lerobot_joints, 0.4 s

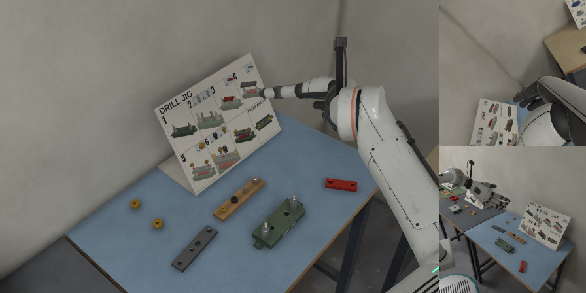R joints 15 -28 112 -22 45 93, 574 -126 485, 87 29 -40, 15 -93 -34, 136, tips 21 -16 175, 30 148 177, 6 149 178, -18 150 173, -40 147 146. Torso joints 472. Base. Camera -98 388 1082, 67 -32 -67, -47 -88 -4
{"j1.pos": 15.2, "j2.pos": -28.2, "j3.pos": 111.5, "j4.pos": -22.1, "j5.pos": 45.3, "j6.pos": 92.7, "grip.pos": 100, "thumb_x.pos": 21.2, "thumb_y.pos": -15.5, "thumb_z.pos": 175.3, "index_x.pos": 29.9, "index_y.pos": 148.5, "index_z.pos": 177.0, "middle_x.pos": 5.6, "middle_y.pos": 148.8, "middle_z.pos": 177.9, "ring_x.pos": -17.8, "ring_y.pos": 149.7, "ring_z.pos": 172.7, "little_x.pos": -39.9, "little_y.pos": 147.0, "little_z.pos": 145.9, "t1.pos": 472.1, "forward.pos": 0.0, "left.pos": 0.0, "turn_left.pos": 0.0}

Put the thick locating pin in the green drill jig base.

{"j1.pos": 15.1, "j2.pos": -28.2, "j3.pos": 111.6, "j4.pos": -22.1, "j5.pos": 45.3, "j6.pos": 92.8, "grip.pos": 73, "thumb_x.pos": 21.2, "thumb_y.pos": -15.5, "thumb_z.pos": 175.3, "index_x.pos": 22.1, "index_y.pos": 148.4, "index_z.pos": 175.9, "middle_x.pos": 8.4, "middle_y.pos": 61.8, "middle_z.pos": 111.8, "ring_x.pos": -14.4, "ring_y.pos": 56.4, "ring_z.pos": 103.2, "little_x.pos": -29.4, "little_y.pos": 54.6, "little_z.pos": 105.1, "t1.pos": 472.1, "forward.pos": 0.0, "left.pos": 0.0, "turn_left.pos": 0.0}
